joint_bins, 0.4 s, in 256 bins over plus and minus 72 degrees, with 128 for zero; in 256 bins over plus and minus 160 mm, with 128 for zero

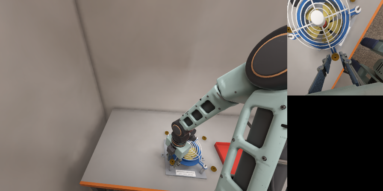R joints 27 25 33 141 -37 23 -92, 331 22 919, 0 0 -100, -76 -65 0, 35. Torso joints 422. Base. Camera 7 144 1575, 81 9 -59, 11 -99 0

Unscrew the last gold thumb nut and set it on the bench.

107 124 105 128 152 124 197 65 128 128 128 128
